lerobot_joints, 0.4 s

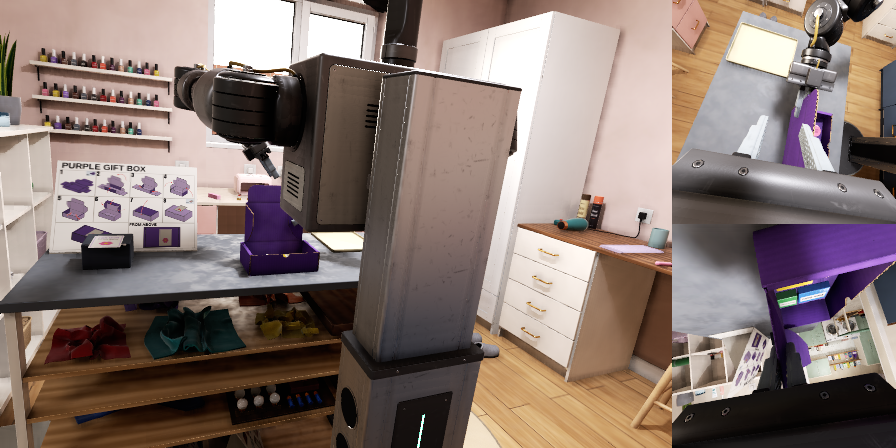R joints 75 21 -100 63 -26 38 54, 604 -9 934, -5 86 -50, -100 -6 0, 8. L joints 96 13 -92 51 -68 31 49, 656 61 1082, 2 -58 -81, -100 -4 1, 44. Torso joints 772. Base. Camera -635 380 1238, 89 -39 -23, -38 -92 9
{"right_j1.pos": 75.3, "right_j2.pos": 20.5, "right_j3.pos": -100.0, "right_j4.pos": 63.5, "right_j5.pos": -26.0, "right_j6.pos": 38.3, "right_j7.pos": 54.3, "right_grip.pos": 7, "left_j1.pos": 95.5, "left_j2.pos": 12.9, "left_j3.pos": -91.7, "left_j4.pos": 51.2, "left_j5.pos": -68.1, "left_j6.pos": 31.1, "left_j7.pos": 48.8, "left_grip.pos": 40, "t1.pos": 772.1, "forward.pos": 0.0, "left.pos": 0.0, "turn_left.pos": 0.0}

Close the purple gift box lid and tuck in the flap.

{"right_j1.pos": 75.2, "right_j2.pos": 20.7, "right_j3.pos": -100.0, "right_j4.pos": 63.6, "right_j5.pos": -26.0, "right_j6.pos": 38.2, "right_j7.pos": 54.3, "right_grip.pos": 7, "left_j1.pos": 95.7, "left_j2.pos": 11.8, "left_j3.pos": -91.8, "left_j4.pos": 50.3, "left_j5.pos": -67.8, "left_j6.pos": 31.0, "left_j7.pos": 49.1, "left_grip.pos": 40, "t1.pos": 772.1, "forward.pos": -0.2, "left.pos": -0.1, "turn_left.pos": 0.0}
